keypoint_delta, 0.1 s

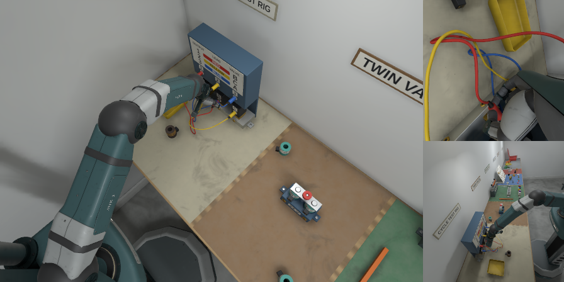R -53 891 608, 64 77 -1, -56 48 68, 1, tips 16 35 106, 19 57 108, 7 46 62. Camera 1803, -7 89 45, 100 8 0

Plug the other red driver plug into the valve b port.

R500499498501499511506495505t503514493i502486491m500500500
